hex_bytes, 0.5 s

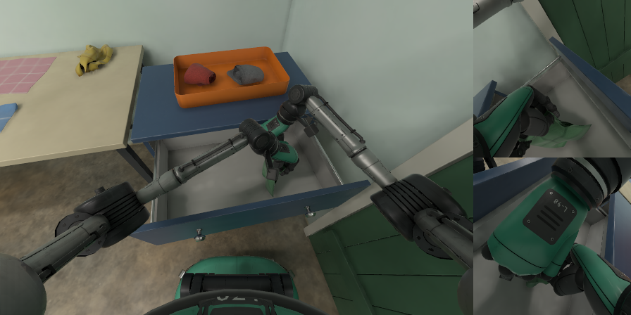R 130 511 370, 25 97 4, -95 25 -20, 0, tips 17 46 121, 20 59 126, 3 57 126, -13 50 122, -28 52 110. L 146 510 281, 0 100 0, -98 -1 -20, 0, tips 11 -52 119, 22 -52 124, 1 -59 127, -12 -49 121, -27 -51 110. Base. Head 0 45. Camera 1216, 0 83 55, 100 0 0

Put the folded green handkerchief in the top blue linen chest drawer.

80A97D91181380D800FFF80080080080080080080080080080080080080080080080692E967800800800FFF800800800800800800800800800800800800800800800800800800800800
